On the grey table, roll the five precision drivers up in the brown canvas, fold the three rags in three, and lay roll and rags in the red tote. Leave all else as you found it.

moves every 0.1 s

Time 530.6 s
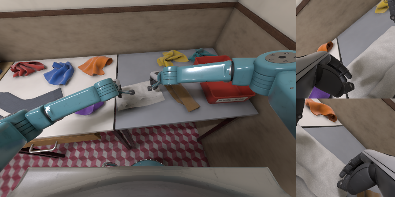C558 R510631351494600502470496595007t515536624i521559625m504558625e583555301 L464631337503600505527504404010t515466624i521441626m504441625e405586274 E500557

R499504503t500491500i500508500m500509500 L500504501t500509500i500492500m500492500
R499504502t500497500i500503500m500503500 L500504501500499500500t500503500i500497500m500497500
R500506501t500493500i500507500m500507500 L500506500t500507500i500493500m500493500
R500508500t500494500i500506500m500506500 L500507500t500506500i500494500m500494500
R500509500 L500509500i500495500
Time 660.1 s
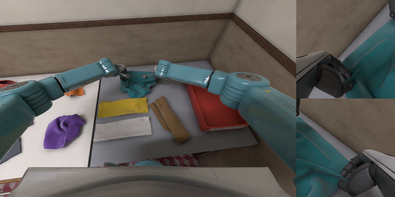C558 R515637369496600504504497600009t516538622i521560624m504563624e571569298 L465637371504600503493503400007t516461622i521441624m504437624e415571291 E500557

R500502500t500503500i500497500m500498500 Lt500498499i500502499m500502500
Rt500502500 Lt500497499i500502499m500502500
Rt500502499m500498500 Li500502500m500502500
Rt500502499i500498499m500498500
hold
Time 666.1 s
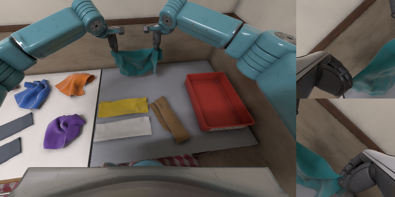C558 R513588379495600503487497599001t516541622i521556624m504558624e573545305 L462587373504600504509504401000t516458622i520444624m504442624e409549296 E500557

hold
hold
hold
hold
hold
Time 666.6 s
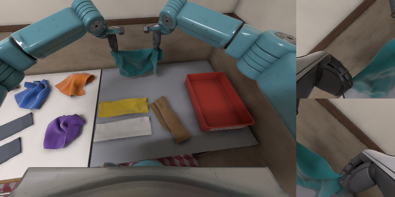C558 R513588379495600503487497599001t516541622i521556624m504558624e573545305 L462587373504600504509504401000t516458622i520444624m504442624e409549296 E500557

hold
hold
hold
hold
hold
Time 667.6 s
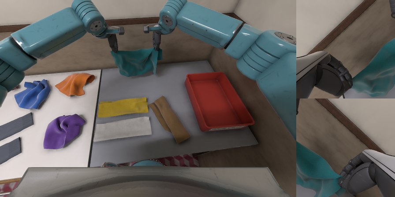C558 R513588379495600503487497599001t516541622i521556624m504558624e573545305 L462587373504600504509504401000t516458622i520444624m504442624e409549296 E500557

hold
hold
hold
hold
hold
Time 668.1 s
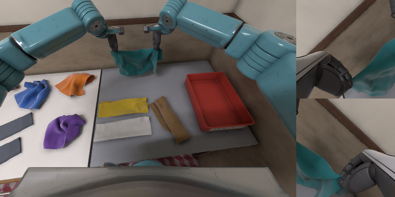C558 R513588379495600503487497599001t516541622i521556624m504558624e573545305 L462587373504600504509504401000t516458622i520444624m504442624e409549296 E500557

hold
hold
hold
hold
hold
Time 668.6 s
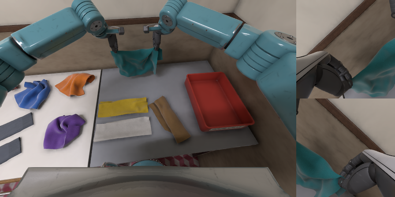C558 R513588379495600503487497599001t516541622i521556624m504558624e573545305 L462587373504600504509504401000t516458622i520444624m504442624e409549296 E500557

hold
R500500503502500500500 L500500503501499500500
R500500505504500501500 L499500505503499501500e500497500
R500501508505500501500 L499501507505500501500
R500501509506500501500 L499501509506501501500
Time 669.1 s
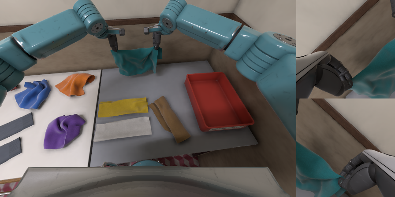C558 R513588382494599508487491599001t516541622i521556624m504558624e573546305 L462588376503600509510509401000t516458622i520444624m504442624e409549296 E500557

R499502510507500501500 L499503511507500500500
R500502511507500501500 L500503512508500500500
R500503511507500501500 L500503511508500501500
R499504510507500501500e500502500 L499503509507500501500
R499505509507500501500 L499504508507500501500
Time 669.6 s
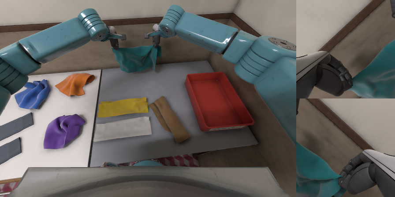C558 R512589388492598521487478597001t516541622i521556624m504558624e573548304 L461589382502598522510522403000t516458622i520444624m504442624e410552296 E500557

R500505509507500501500 L499506508506500501500
R500508507506500500500 L499507508506500500500
R499510507506500500500 L499510507506500500500
R498515506506500501500 L499515506506500500500
R499518505505500501500 L500518505505500501500
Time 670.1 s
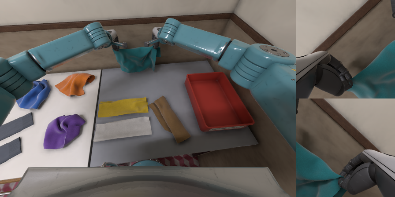C558 R512595392491595531487468594001t516541622i521556624m504558624e572552304 L461595386501595532509532406000t516458622i520444624m504442624e410556295 E500557

R500518501 L500518501
R500515497500500500500 L500516498
R501514492498500500500 L501514492498500499500e497503498
R502513488496500499500 L501512487496500499500
R503511485494500499500 L502510485494500499500
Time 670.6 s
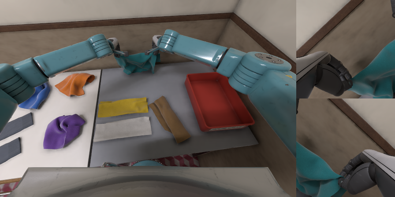C558 R512602388492595529487470595001t516541622i521556624m504558624e573556302 L462602382502595530509530405000t516458622i520444624m504442624e410559294 E500557

R502509483494500499500 L502510484494500500500
R502508483495500500500e508498499 L501508484495500500500
R502507484495500500500e508498499 L502507483495500500500
R502504484495500499500 L502505483495500499500
R502505483495500499500 L502505484495500499500
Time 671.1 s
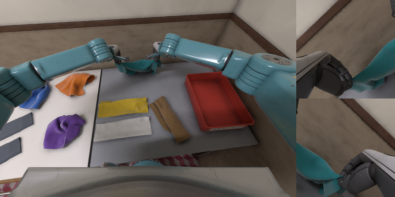C558 R513606379493598520487479597001t516541622i521556624m504558624e578557302 L463606373503598521510521403000t516458622i520444624m504442624e407560292 E500557

R502505483495500499500 L502504484495500499500
R502505483495500499500 L502505483495500500500
R502505484495500500500 L502506483495500500500
R502506484495500500500 L502506484495500500500
R502506484496500499500 L502506484496500500500
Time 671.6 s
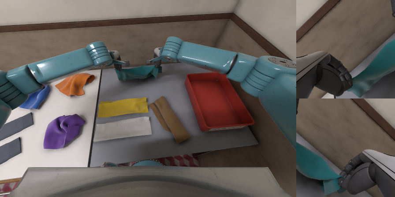C558 R514609370494599511487488598001t516541622i521556624m504558624e582558300 L464609364503599513510512401000t516458622i520444624m504442624e405561290 E500557

R502506484496500499500 L502506484496500500500
R502506484496500500500 L502506484496500500500
R502506484496500500500 L503506484496500499500e496499498
R501506483496500499500 L502506483496500499500
R502506483497500499500e506499498 L501506483496500500500
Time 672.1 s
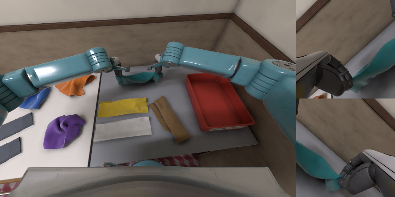C558 R516613361495600505487494599001t516541622i521556624m504558624e585559299 L465612355504600506510505401000t516458622i520444624m504442624e403562289 E500557

R502506484497500500500 L502506484497500500500
R502506484497500500500 L503506484497500500500
R502507483496500499500 L502506483497500500500
R502506483 L502506483497500500500
R502505483498500500500 L502506483
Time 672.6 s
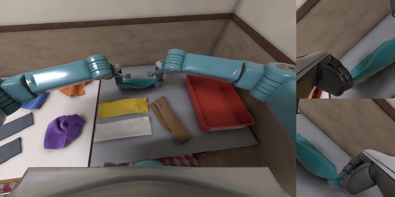C558 R517616352496600500487499599001t516541622i521556624m504558624e589560297 L466616346504600501510500400000t516458622i520444624m504442624e401564287 E500557

R502505483 L502505483499500500500
R502504485 L502504484
R502504486 L502504486
R501503488 L501504489
R501503491 L501503492
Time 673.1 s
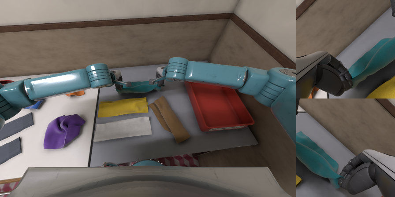C558 R518618345495600500487500599001t516541622i521556624m504558624e592563295 L467618338504600500510500400000t516458622i520444624m504442624e400566284 E500557

L501501495
hold
R500500500
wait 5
R500497503 L499497503
R499495507e498493504 L499495507
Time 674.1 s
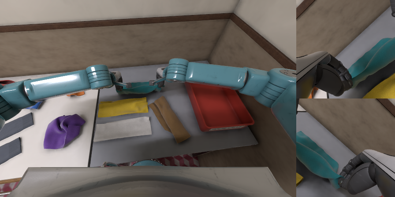C558 R518618344495600499487500599001t516541622i521556624m504558624e593563295 L467618338504600500510500400000t516458622i520444624m504442624e400566284 E500557

R498492510 L499492511e500493504
R498491512501500500500 L499491513501500500500e501492505
R499488515 L498489514
R498488516 L498488515501500500500
R498488517501500500500 L499487517
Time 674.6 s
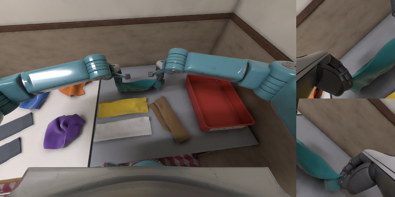C558 R517612351495600500487499599001t516541622i521556624m504558624e590559298 L466612345504600502510501400000t516458622i520444624m504442624e400563287 E500557

R499488517502500500500 L499488518501500500500
R501488517 L500488517502500500500
R502488517502500500500 L501488517
R502488518 L502488517502500500500
R502488518502500501500 L503489517502500500500
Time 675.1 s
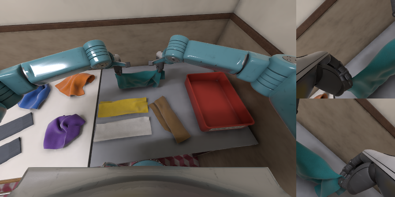C558 R517606361495600503487496599001t516541622i521556624m504558624e587555299 L466606354504600504510504401000t516458622i520444624m504442624e403560290 E500557

R502489518 L502489518502500500500
R502490517502500500500 L502489518502500500500
R501491517 L501491517
R501492515502500500500 L501492515501500500500e507493506
R501494512 L500494513501500500500e505493505
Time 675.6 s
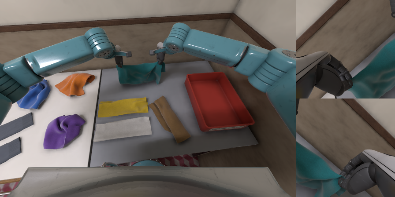C558 R518601370495600506487494599001t516541622i521556624m504558624e585553301 L467601363504600506510506401000t516458622i520444624m504442624e408557293 E500557

R500496509 L500496509
R500498505 L500498505501500500500
R500499502
hold
hold
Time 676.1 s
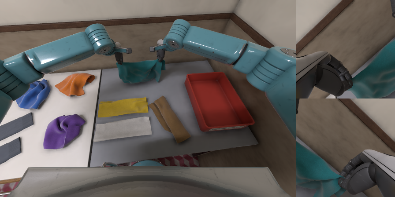C558 R518600372495600506487493599001t516541622i521556624m504558624e583552301 L467600366504600507510507401000t516458622i520444624m504442624e408556294 E500557

hold
hold
hold
hold
hold
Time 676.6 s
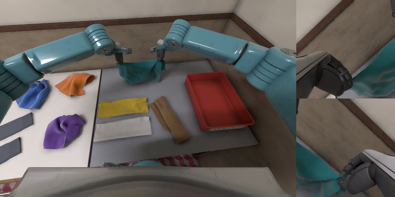C558 R518600372495600506487493599001t516541622i521556624m504558624e583552301 L467600366504600508510507401000t516458622i520444624m504442624e408556294 E500557

hold
hold
hold
hold
hold
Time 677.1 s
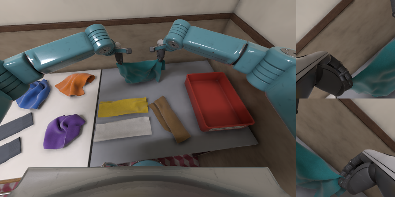C558 R518600372495600506487493599001t516541622i521556624m504558624e583552301 L467600366504600508510507401000t516458622i520444624m504442624e408556294 E500557

hold
hold
hold
hold
R497502500 L498503500
R495504500 L495505500
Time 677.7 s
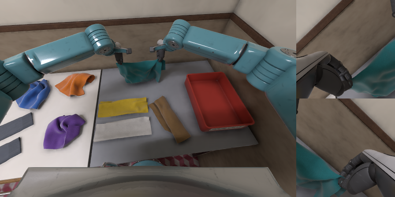C558 R518600372495600506487493599001t516541622i521556624m504558624e583552301 L467600366504600508510507401000t516458622i520444624m504442624e408556294 E500557

R492507499e494500502 L492507500
R491508499 L490507499
R488508500 L488508499
R487507499 L487508499
R486506498 L486506499
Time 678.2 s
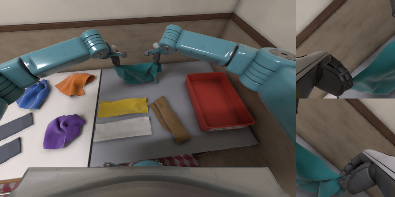C558 R512604372495600506487493599001t516541622i521556624m504558624e578554302 L462604365504600507510507401000t516458622i520444624m504442624e404558291 E500557

R485505498 L485505498
R484505498 L485504497
R484504497 L484504497
R485503497 L485504497
R486503497 L485503497
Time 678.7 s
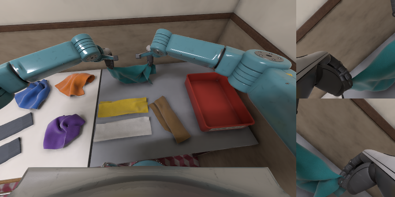C558 R505606371495600506487493599001t516541622i521556624m504558624e572555303 L454606364504600508510507401000t516458622i520444624m504442624e399558287 E500557

R485504496 L486503496
R486504494 L486504494
R487504491 L486504492499500500500
R488504490499500500500 L488504490e489496491
R488504488 L489504488499500500500
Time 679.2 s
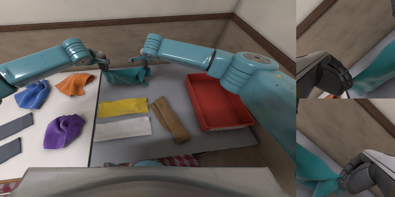C558 R497608367495600506487493599001t516541622i521556624m504558624e567557303 L446608360504600507510506401000t516458622i520444624m504442624e393558282 E500557

R490505488499500500500 L490504488499500500500
R492505487499500500500e498500500 L492505488
R493505488499499500500 L493505488499500500500
R494505487499500500500 L494506486498500500500
R495506486498500500500 L495506486498500500500
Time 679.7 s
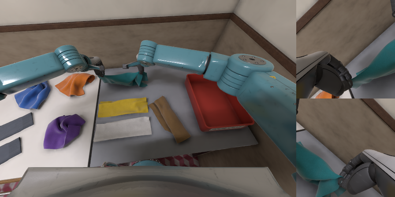C558 R493611360495600504487495599001t516541622i521556624m504558624e565558303 L442611354504600505510505401000t516458622i520444624m504442624e388558277 E500557

R496506486 L496506486498500500500
R497506485498500500500 L496506485
R498506485 L497506485498500500500
R498506485499500499500 L499506485
R500506485499500499500 L500506485
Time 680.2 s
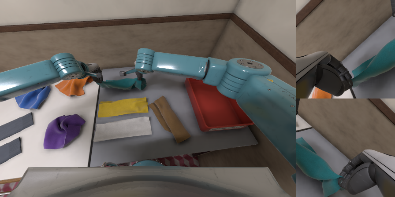C558 R491614352495600502487498599001t516541622i521556624m504558624e566561302 L440614346504600502510502400000t516458622i520444624m504442624e385559273 E500557

R501506486 L501506485499500500500
R502505486498500500500 L502505486
R501505485 L501505486499500500500
R501505486 L501505486
R501504488e504500500 L501504487499500500500
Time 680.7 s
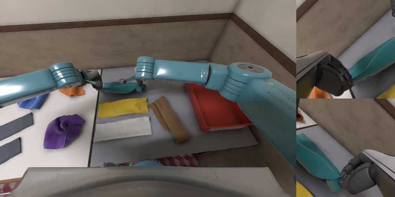C558 R492617344495600500487500599001t516541622i521556624m504558624e569563301 L441617338504600501510501400000t516458622i520444624m504442624e383560269 E500557

R501503490 L501503490
R501502493499500500500 L501503493
R501502496 L501502496
hold
hold
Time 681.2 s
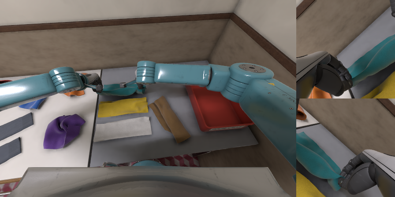C558 R492618341495600499487500599001t516541622i521556624m504558624e570563301 L441618335504600500510500400000t516458622i520444624m504442624e382560268 E500557

hold
R500500502500501500500 L500499503
R499500504499502500500 L499499505499501500500
R499500505499502500500 L499499508499502500500
R499500507498502500500 L499499510499503499500e502495505
R499500509498502500500 L499499511499503499500
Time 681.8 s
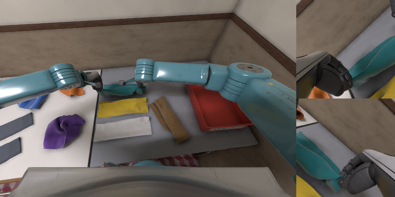C558 R492618343495600497489502599001t516541622i521556624m504558624e568563301 L441618338504600499507499400000t516458622i520444624m504442624e382559269 E500557

R499500510497501499500 L499499512498502500500
R499501510497501499500 L499500512497501500500
R499503511497500500500 L499501513497500500500
R499504511497500500500 L498503513497500500500
R499505510496500500500 L499504512496500500500
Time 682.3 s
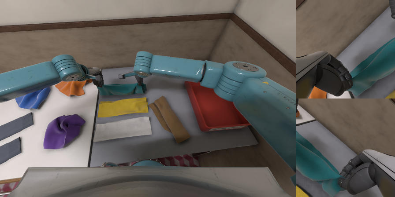C558 R491619348496600492491507599001t516541622i521556624m504558624e564562301 L440618343505600494506494400000t516458622i520444624m504442624e385559273 E500557

R500505510497500500500 L499504512496500500500
R500506509497500500500 L500505512497500500500
R499506509497500500500 L499506511497500500500
R499507509498500500500 L499507510497500500500
R500508509498500500500 L499508510497500500500
